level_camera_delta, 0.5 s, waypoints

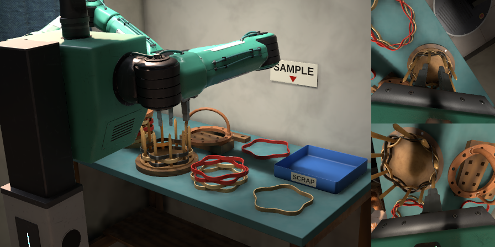R -23 584 1786, 1 100 -1, 40 1 91, 0. L -92 557 1659, -1 100 0, -100 -1 0, 24. Base. Camera 746, -1 32 95, 100 4 0

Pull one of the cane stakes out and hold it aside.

R499513501501500500500 L509510498500500499500 B500500500
